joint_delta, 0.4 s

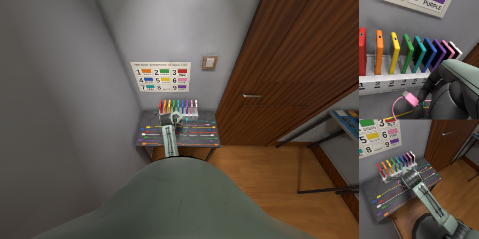R joints -11 6 110 -18 -84 50, 613 63 881, 11 20 -97, 79 -61 -4, 2, tips 22 41 129, 25 69 131, 8 54 76, -14 52 68. Torso joints 674. Base. Camera 102 2 1644, 58 1 -82, 2 -100 0

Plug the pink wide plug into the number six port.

R510516454416470643498t501507496i502493496m500500501r500500500
